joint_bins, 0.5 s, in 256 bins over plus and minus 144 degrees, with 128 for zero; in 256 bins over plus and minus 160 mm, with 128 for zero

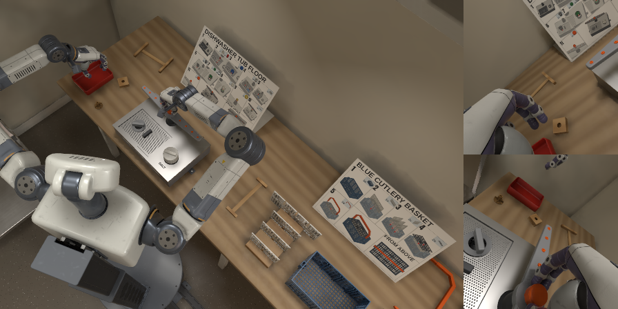R joints 119 23 -125 98 114 -29 3, 553 7 169, 0 0 -100, 51 86 0, 21, tips 15 27 124, 24 63 125, 7 64 125, -10 43 56, -22 42 51. L joints 122 67 -118 99 101 -53 2, 576 329 219, 0 0 -100, -88 47 0, 46, tips 15 -16 124, 24 -78 125, 6 -77 125, -10 -40 66, -21 -39 59. Torso joints 699. Base. Camera -139 -394 1478, 41 7 -91, 34 -94 8

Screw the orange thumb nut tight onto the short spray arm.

142 112 112 133 111 138 179 16 128 128 128 128 128 128 128 128 128 128 128 128 128 128 128 128 128 128 128 128 128 128 122 128 128 128 128 128 128 128 128 128 128 128 128 128 128 128 127 128 128 128
